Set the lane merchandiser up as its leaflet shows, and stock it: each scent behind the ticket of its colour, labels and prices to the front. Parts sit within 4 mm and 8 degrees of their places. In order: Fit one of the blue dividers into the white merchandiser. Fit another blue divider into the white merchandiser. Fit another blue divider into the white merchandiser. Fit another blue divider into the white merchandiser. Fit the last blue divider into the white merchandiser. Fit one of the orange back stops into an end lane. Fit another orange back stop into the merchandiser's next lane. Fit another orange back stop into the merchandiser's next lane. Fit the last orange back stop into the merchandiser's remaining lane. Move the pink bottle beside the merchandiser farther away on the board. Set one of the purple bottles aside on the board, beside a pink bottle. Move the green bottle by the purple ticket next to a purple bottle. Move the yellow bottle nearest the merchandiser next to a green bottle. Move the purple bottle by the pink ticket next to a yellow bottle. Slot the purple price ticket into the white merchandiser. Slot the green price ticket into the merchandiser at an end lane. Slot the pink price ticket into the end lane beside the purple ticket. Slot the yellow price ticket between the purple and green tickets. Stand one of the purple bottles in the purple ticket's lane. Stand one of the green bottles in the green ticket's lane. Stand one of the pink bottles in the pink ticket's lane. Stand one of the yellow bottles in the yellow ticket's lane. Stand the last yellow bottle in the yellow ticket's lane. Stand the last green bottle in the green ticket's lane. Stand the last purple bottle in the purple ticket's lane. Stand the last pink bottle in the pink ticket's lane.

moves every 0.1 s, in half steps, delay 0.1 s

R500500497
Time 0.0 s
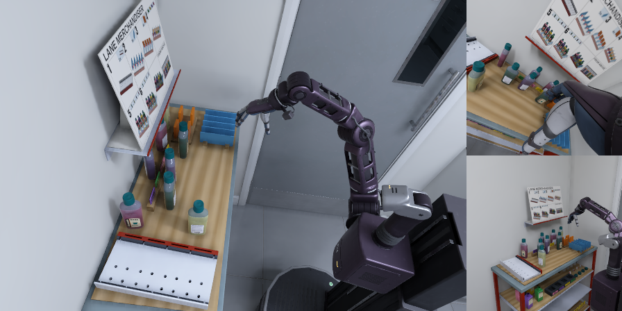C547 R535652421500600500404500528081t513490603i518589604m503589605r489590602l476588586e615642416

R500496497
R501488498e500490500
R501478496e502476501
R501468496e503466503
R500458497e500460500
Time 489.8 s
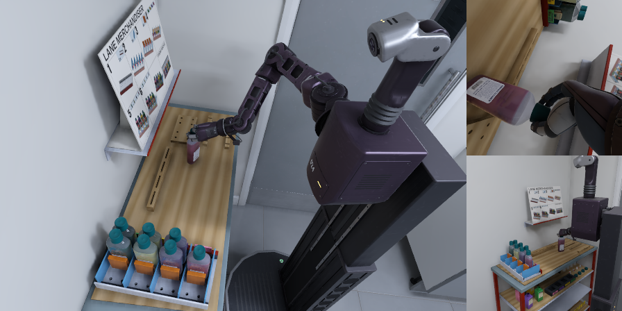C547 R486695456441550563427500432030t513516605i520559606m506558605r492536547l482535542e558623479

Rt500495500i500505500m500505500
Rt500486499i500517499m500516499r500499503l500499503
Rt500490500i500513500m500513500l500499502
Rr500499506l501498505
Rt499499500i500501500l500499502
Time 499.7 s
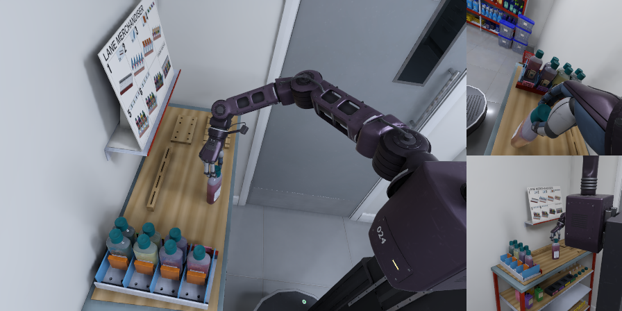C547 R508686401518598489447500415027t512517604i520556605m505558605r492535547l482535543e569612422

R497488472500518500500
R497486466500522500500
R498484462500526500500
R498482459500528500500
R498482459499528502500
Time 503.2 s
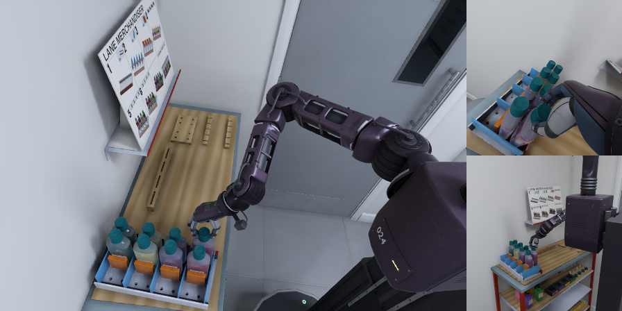C547 R501685344497598478401500514027t512517604i520556605m505558605r492535547l482535543e550615408

R500500497
R498502496502500501500
R498502496
R498502496503500500500
R499502494
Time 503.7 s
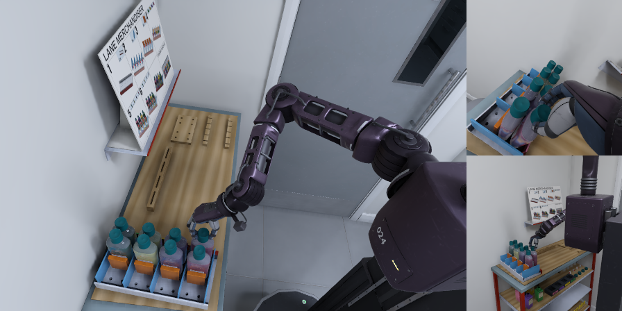C547 R500686344497598479401500514027t512517604i520556605m505558605r492535547l482535543e549616407

R499502494
R500502497
hold
hold
hold
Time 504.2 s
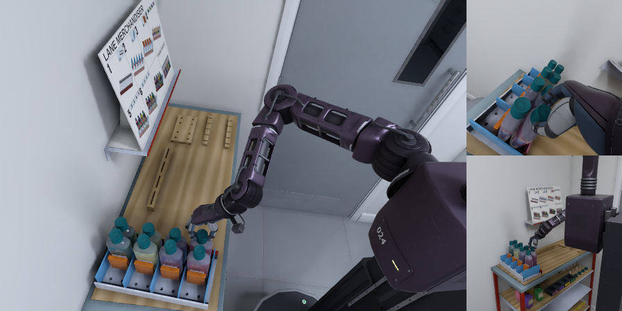C547 R499687344497598480401500514027t512517604i520556605m505558605r492535547l482535543e549616407

hold
R504498495500502500500
R502500494500504500500
R502502494
R504504495
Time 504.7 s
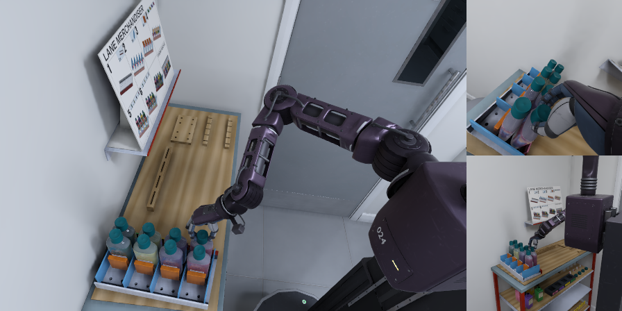C547 R500687343497598480401500516027t512517604i520556605m505558605r492535547l482535543e548617406

R503506497
R501508498
R501510498
R503510497
R503506497
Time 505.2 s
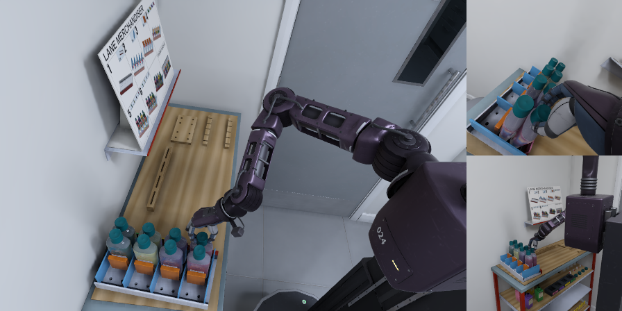C547 R500690343497598480401500516027t512517604i520556605m505558605r492535547l482535543e548619405

R501502498
R503502500
hold
R501502498
hold
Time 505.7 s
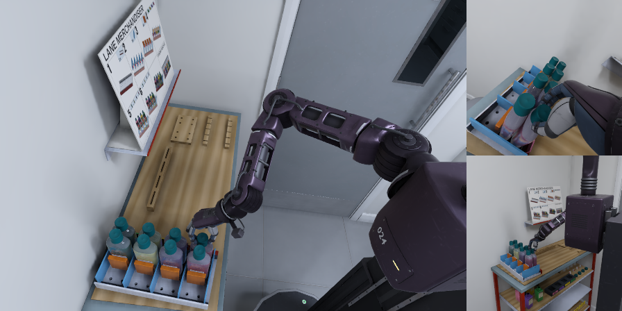C547 R500690343497598480401500516027t512517604i520556605m505558605r492535547l482535543e548619405

R501502498
hold
R501504498t500511498i499495499m501494498r500501500
Rt500504500i500498500m500498500
Rt500499500i500501500m500501500r500499500
Rt500497500i500503500m499503500r500499500
Rt500495500i500506500m500505500
Rt500487500i500517500m500514500r500500503l500499503
Rt500489500i500514500m500512500r500499503
Rt501495500m500508500r500499506l501498505
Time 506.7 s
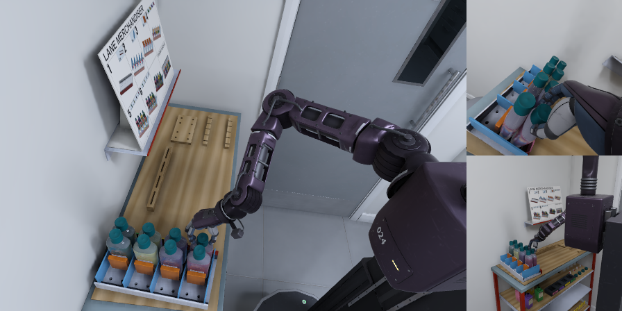C547 R500691343497598480401500516047t512508605i520567606m505568605r492535549l482535544e548620405

Rl500500503
hold
Rr500500502l500500501
Rr500500502l501499502
hold
Rl500500501
Rl500500501
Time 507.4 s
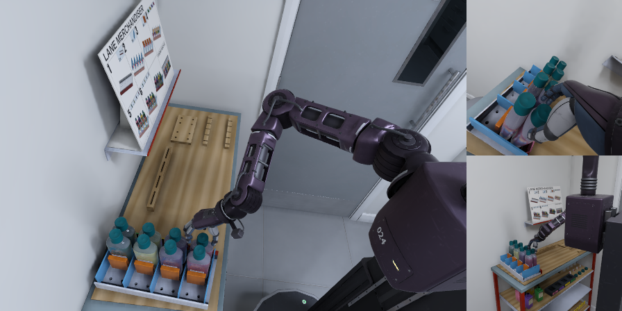C547 R500691343497598480401500516054t513506605i520573606m505572605r492534555l482533550e548620405

R501498498
R501494498
R501486498
R503474500
R502464501
R502462501e502474507
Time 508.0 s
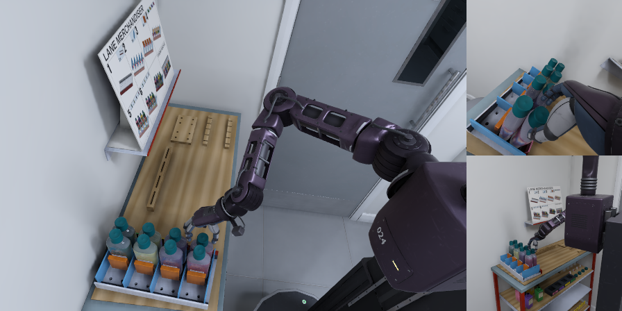C547 R500686344497598480401500516054t513506605i520573606m505572605r492534555l482533550e549617407

R500462500
R500472500
R500482500
hold
hold
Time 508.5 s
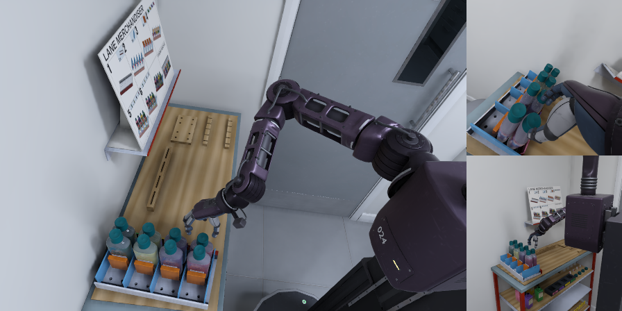C547 R500680344497598480401500516054t513506605i520573606m505572605r492534555l482533550e549613408

hold
R503498503t500488500i500512500m500513500
R502498510502496501500t500484499i500514500m500517500
R503498521502492501500t500486498
R505498535500490500500i500506498
R506496546500486500500i500503499
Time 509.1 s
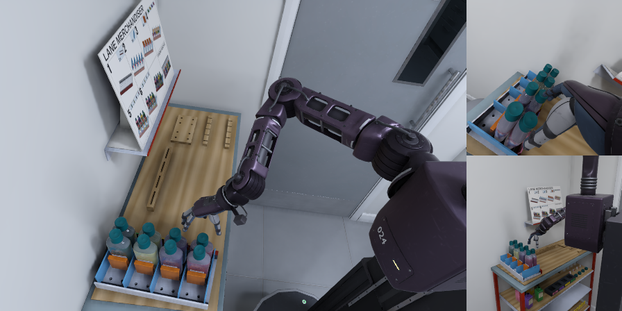C547 R500680348497598480401499512081t513491604i520586605m505588605r492534555l482533550e553612411

R507496558500482500500
R507496570503478500500
R505494579503476500500
R505494585500474500500
R507494586500472500500
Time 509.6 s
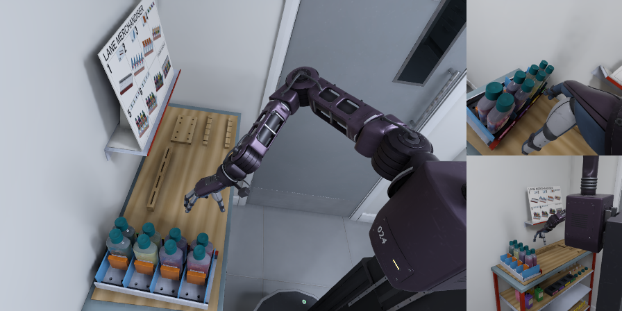C547 R501679366501598481400500493081t513489603i520589604m505589605r492534555l482533550e568607422

R507494589503472500500
R506492590503472500500
R504494589503472500500
R504496586502472501500
R503496575502476501500
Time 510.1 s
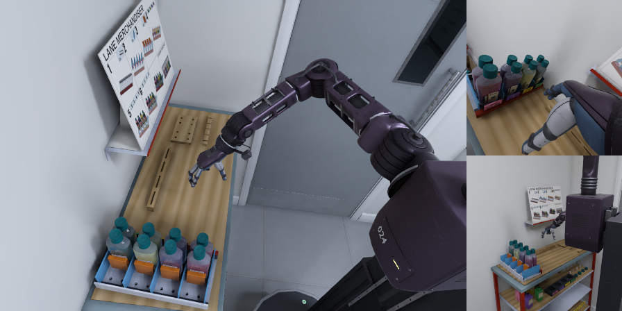C547 R502677391506598483405500468081t513489603i520589604m505589605r492534555l482533550e578605426

R500494562502478501500
R502494548500482500500
R501494537500486500500
R501496524502492501500
R503498515503494500500
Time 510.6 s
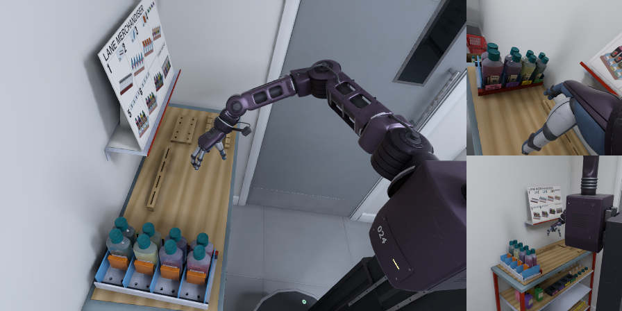C547 R502676406508598484412499453081t513489603i520589604m505589605r492534555l482533550e579606426

hold
hold
R501498496500500500500
hold
hold
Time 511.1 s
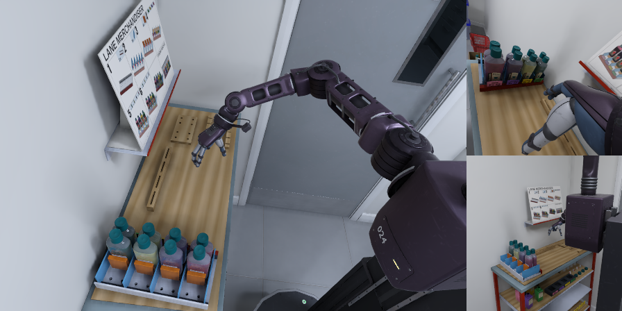C547 R503676407508599485412500452081t513489603i520589604m505589605r492534555l482533550e579606426

hold
hold
hold
hold
hold
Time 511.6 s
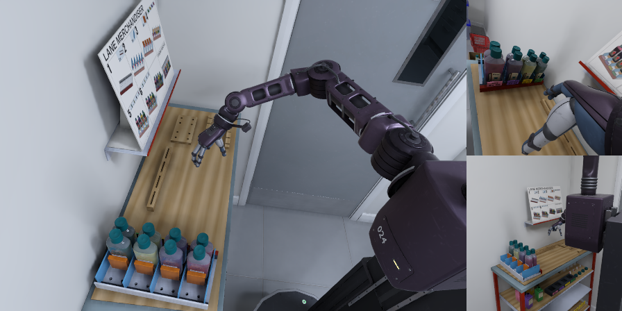C547 R503676407508599485412500452081t513489603i520589604m505589605r492534555l482533550e579606426

hold
hold
hold
hold
hold
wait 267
done
